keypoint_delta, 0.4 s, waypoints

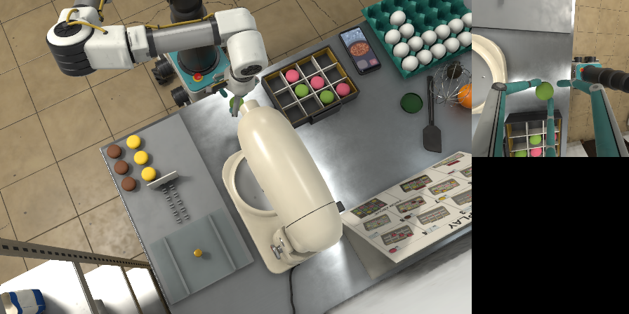R -46 1080 487, -15 98 9, 4 -8 100, 41, tips 0 -29 200, 19 12 198, -25 15 199. Base. Camera 1189, -3 96 28, 100 3 0

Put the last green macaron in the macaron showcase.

R609501586508499507485502475t500504499i500500500m504495499
